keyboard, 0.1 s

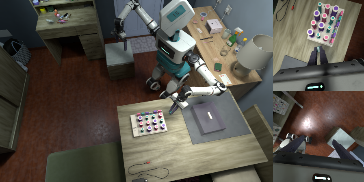R -156 1124 1169, 0 100 0, -62 0 78, 128. L 271 1207 510, -27 94 -20, -60 0 80, 11. Base. Camera 1375, -1 86 50, 100 1 0

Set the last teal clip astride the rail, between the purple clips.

L> a24 w6 e4 x11
